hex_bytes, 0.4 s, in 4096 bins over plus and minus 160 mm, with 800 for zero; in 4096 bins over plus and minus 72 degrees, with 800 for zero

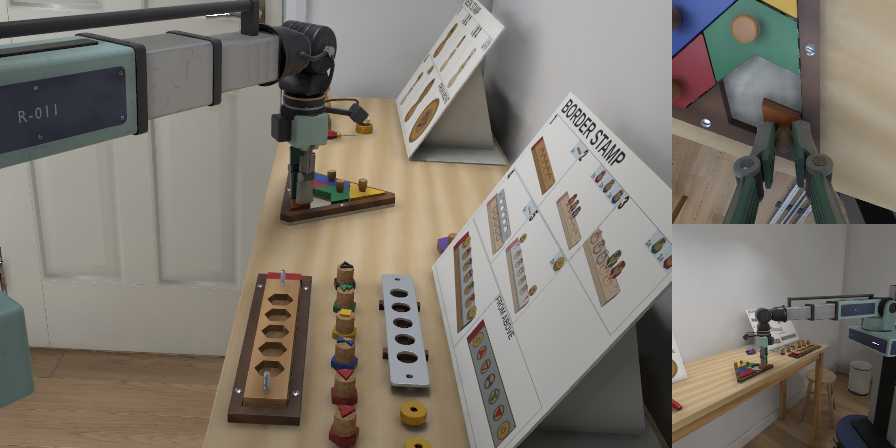R -32 461 1123, 0 100 0, 45 0 -90, 14. Base. Camera 502, 2 42 91, 100 -5 0

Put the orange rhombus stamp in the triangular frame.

8017FE80D8027F3800B63800800800
